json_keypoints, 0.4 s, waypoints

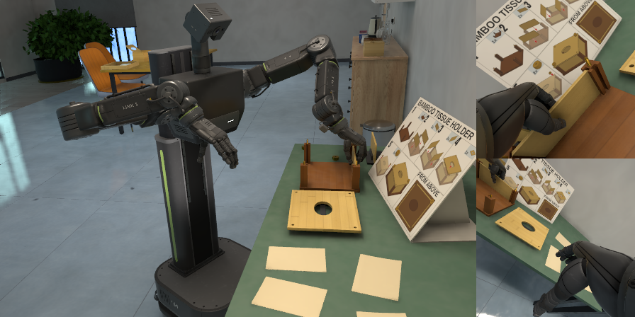R 451 -310 206, 0 1 -100, 92 39 1, 81, tips 13 -10 103, 18 89 104, 3 90 105, -11 90 102, -24 88 86. L 562 197 64, 5 -1 -100, -93 -37 -4, 8, tips 12 -27 105, 18 -48 106, 3 -47 105, -11 -44 103, -23 -43 91. Base. Camera 1183 -942 592, -67 65 -37, 71 70 -6
{"right": {"points": [450.2, -310.8, 325.9, 404.4, -329.8, 205.6, 497.0, -290.6, 206.2], "thumb": [12.6, -10.4, 103.3], "index": [17.7, 89.0, 104.3], "middle": [3.3, 89.6, 105.3], "ring": [-10.5, 89.9, 102.2], "little": [-23.7, 87.9, 85.8]}, "left": {"points": [556.6, 198.1, 184.0, 549.0, 192.1, 63.6, 575.0, 202.3, 64.7], "thumb": [12.4, -27.2, 105.0], "index": [17.9, -48.3, 106.4], "middle": [3.1, -47.2, 104.8], "ring": [-10.9, -43.7, 102.9], "little": [-22.8, -43.1, 91.2]}, "base": [0.0, 0.0, 0.000]}

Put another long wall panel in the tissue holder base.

{"right": {"points": [450.0, -310.8, 325.9, 404.4, -329.8, 205.5, 497.0, -290.7, 206.2], "thumb": [12.5, -10.3, 103.3], "index": [17.8, 89.0, 104.3]}, "left": {"points": [556.6, 198.1, 184.1, 545.5, 190.7, 63.6, 578.4, 203.7, 64.9], "thumb": [12.4, -25.6, 103.8], "index": [17.8, -53.6, 105.4], "middle": [3.1, -52.2, 104.8], "ring": [-10.7, -54.0, 101.9], "little": [-23.0, -54.7, 92.2]}, "base": [0.1, 0.0, 0.000]}
